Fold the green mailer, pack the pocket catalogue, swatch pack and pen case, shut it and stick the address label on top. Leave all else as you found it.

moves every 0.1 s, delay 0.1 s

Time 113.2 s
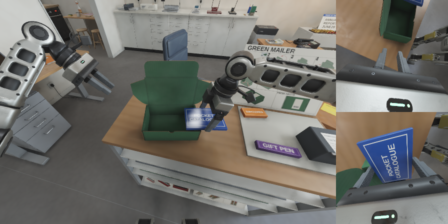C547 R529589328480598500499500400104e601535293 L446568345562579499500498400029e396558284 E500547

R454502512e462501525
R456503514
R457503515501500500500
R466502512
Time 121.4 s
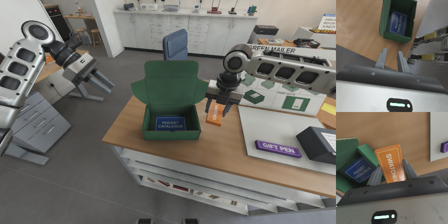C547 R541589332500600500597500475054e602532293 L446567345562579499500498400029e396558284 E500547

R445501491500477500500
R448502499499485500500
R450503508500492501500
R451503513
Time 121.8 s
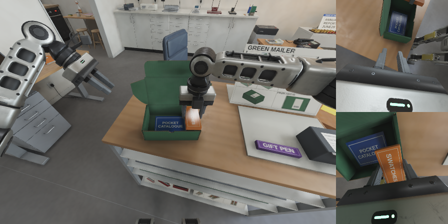C547 R520590330501600500600499499054e589532301 L446567345562579499500498400029e396558284 E500547

R452503516
R464503513
R483501506
hold
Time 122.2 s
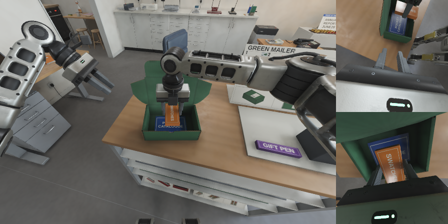C547 R503591336500600500600500500054e569534307 L446568345562579499500498400029e396558284 E500547

hold
hold
hold
R501515506e495504501
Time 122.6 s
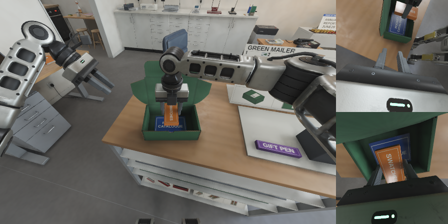C547 R503591336500600500600500500054e569534307 L446567345562579499500498400029e396558284 E500547

R501531512e494511500
R500540509
R500539503
R500531500500500500500
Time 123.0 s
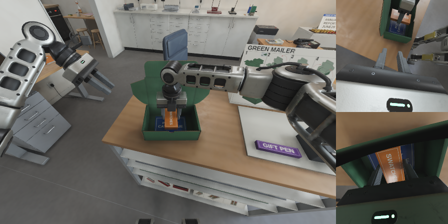C547 R503604339500600500600500500054e567539307 L446568345562579499500498400029e396558283 E500547

R500520500
R500509500
R500503500500500500515
hold
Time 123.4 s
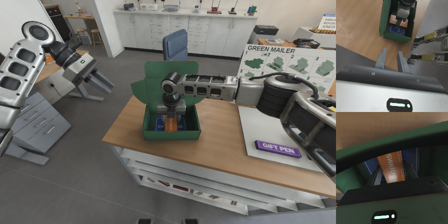C547 R503612339500600500600500500059e566544307 L446568345562579499500498400029e396558284 E500547

hold
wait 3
R500479498
R501458494
R507451490e515474501
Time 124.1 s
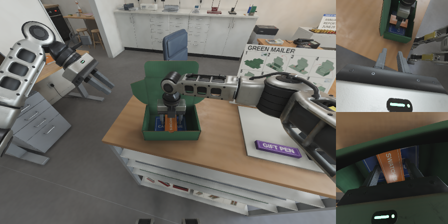C547 R503606339500600500600500500069e568540307 L446568345562579499500498400029e396558283 E500547

R516456486e522476498
R533471484e536483492
R548487482500499500500
R557497482499496500500
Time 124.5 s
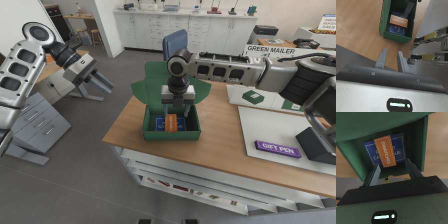C547 R513590332500600501600500500069e583533303 L446568345562579499500498400029e396558284 E500547

R559499482499491500497
R559501482499484499500
R559502483499478499497
R560503484499474500500e544497459
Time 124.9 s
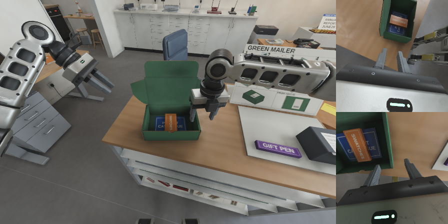C547 R535589326500600501599500514066e600533294 L446568345562579499500498400029e396558284 E500547

R560502485500473500497e539496456
R559501485500472499500e535495454
R559502484499472499497
R559502485499472500500
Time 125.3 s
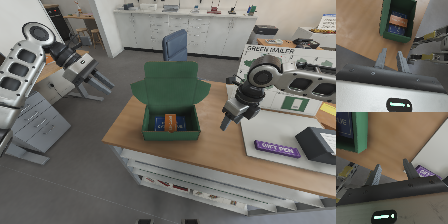C547 R564590318500600500583500556057e621531269 L446568345562579499500498400029e396558284 E500547

R559501485500472500500
R558501485500472499500
R558501485500472499495
R559501485500472499500
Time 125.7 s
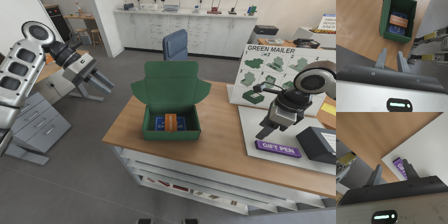C547 R590591312500600500553500585052e629530248 L446568345562579499500498400029e396558284 E500547

R555501486500474499500
R534501491500484499500
R511500497
hold
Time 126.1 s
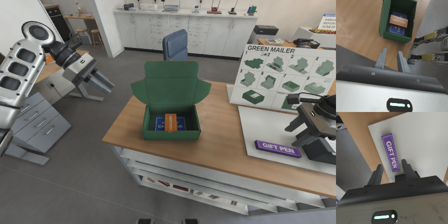C547 R608591307500600500526500596052e630529238 L446568345562579499500498400029e396558284 E500547

hold
hold
hold
R500519501500499500500
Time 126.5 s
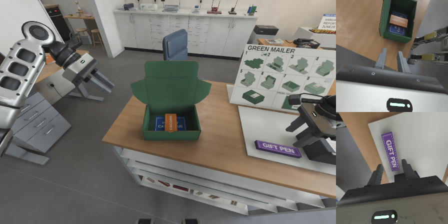C547 R608591307500600500526500597052e630529238 L446568345562579499500498400029e396558284 E500547

R500538501
R500542500
R500535500
R500528500
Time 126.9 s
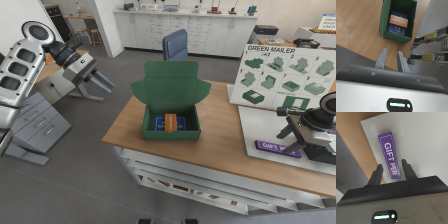C547 R608607307500600500525500597052e629531241 L446568345562579499500498400029e396558284 E500547

R500522500
R500513500
hold
hold
